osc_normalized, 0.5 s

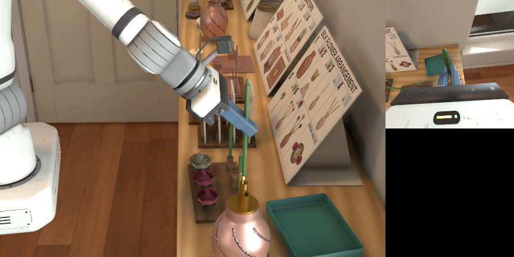R 555 -276 1091, 73 -11 -68, -15 -99 0, 6. Base. Camera 327 -1159 1613, 12 86 -50, 99 -14 0

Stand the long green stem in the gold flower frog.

[-0.002, -0.015, -0.138, -0.002, -0.013, 0.000, 0.99, 0.000, 0.000, 0.000]
